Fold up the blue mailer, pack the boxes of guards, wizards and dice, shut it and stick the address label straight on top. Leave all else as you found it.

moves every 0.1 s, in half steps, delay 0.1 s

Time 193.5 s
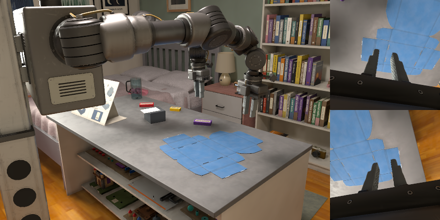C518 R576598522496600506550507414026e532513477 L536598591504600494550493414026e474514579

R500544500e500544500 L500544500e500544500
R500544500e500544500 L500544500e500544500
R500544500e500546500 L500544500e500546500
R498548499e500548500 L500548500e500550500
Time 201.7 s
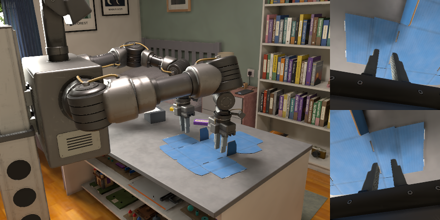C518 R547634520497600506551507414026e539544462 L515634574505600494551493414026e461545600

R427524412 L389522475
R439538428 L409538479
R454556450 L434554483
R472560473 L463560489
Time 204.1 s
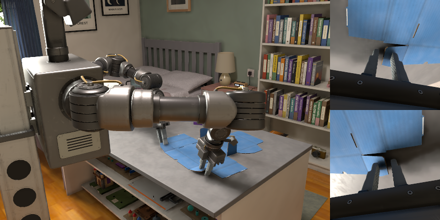C518 R531646504483594529549534419026e546559426 L493646567518594471548466419026e434561622

R488468519 L510470481
R486458522 L514458478
R481458529 L517458470
R477464538 L523464462
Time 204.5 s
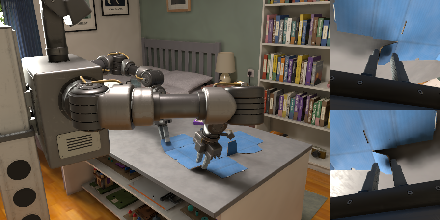C518 R528640508483594529549534420026e546557429 L495640563518594471549466419026e437558621

R474472545e496478546 L526472455
R469486552 L531486448
R468498556 L534498445
R467516553 L532514444
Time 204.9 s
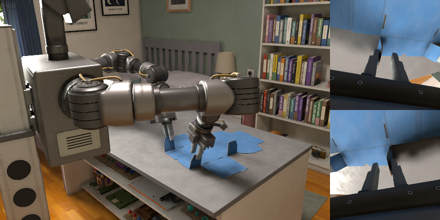C518 R523635517483594529549534420026e546553437 L501635554518594471548466419026e444555616

R470524550 L530524450
R475534539 L524534460
R481536529502500501500 L517536470498500499500
R490532519504500502500 L512530481497500497500
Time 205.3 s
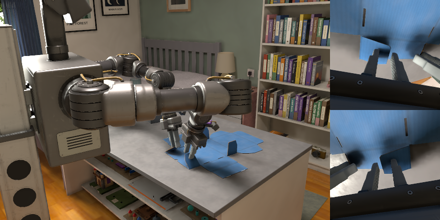C518 R518640526482594529549534420026e544556448 L506640545517594471549466419026e453558608

R493522510505500504500 L507522490495500496500
R498512504 L502512496
hold
hold
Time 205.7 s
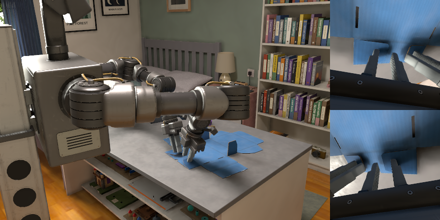C518 R516644528481593531548537420026e543561450 L508644543519593469548463420026e454563607

R508478491492500494500 L497478512507500505500
R519454480483500488500 L492454525515500511500
R529442462476500485500 L482442542524500515500
R537450448474500485500e495428513 L471450557528500516500e514426488
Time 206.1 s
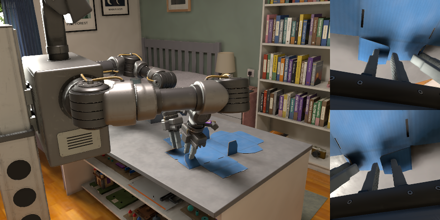C518 R519639526485596525550529418026e543556451 L507639546515596475549471418026e455558606

R566464448472500484500 L483464582528500516500e507430490
R595476451476500485500 L499476604526500515500e501428492
R608496450484500491500 L508496619515500511500e485452509
R610512447 L507512622507500505500e471486527
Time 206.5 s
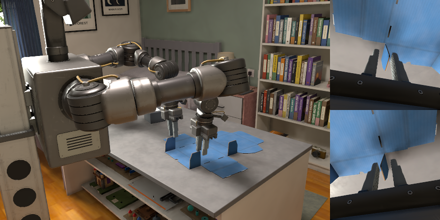C518 R533632516495600508552509415026e542544453 L504632563505600492551491415026e456544605

R609524444 L500524622e459510541
R605528447 L499528619
R586542456 L502540598
R566554467 L502554572
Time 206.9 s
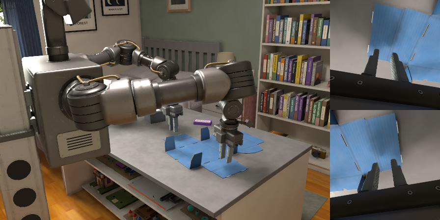C518 R554637505495600507552508415026e544545446 L505637587504600493551492415026e450544611

R536558483 L501560539
R512550497 L503550512
R497530507 L505530493
R493514510 L505514487
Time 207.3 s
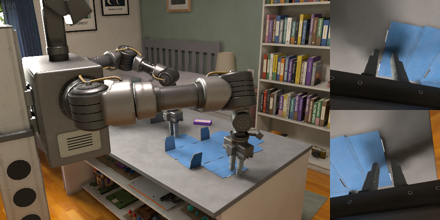C518 R560647502495600506552508415026e545552445 L505647594504600493551492415026e449551612

R489504515 L510506482
R488504519500500500500 L510504481
R489498515 L508498486
R493490512 L504490491
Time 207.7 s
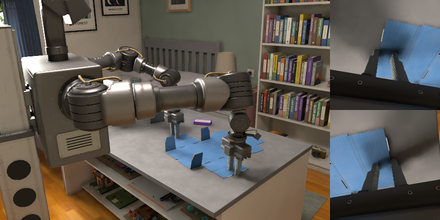C518 R559648504497600506551507415027e544553447 L506648592504600494551493415027e451552611

R493478512506500502500 L507478490494500498500
R493468512508500506500 L508468486493500495500
R488460517510500507500 L510462481490500493500
R486460522510498507500 L513460475488502493500
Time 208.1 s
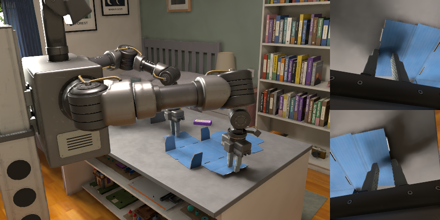C518 R559644504495600508551509414028e544551446 L507644591505600493552492415028e450550611

R481462529512498507500 L516462472488502493500
R480468533512500507500 L518466468488500493500
R479474534512500507500 L521474466488500493500
R488478523510500507500 L514478478490500493500
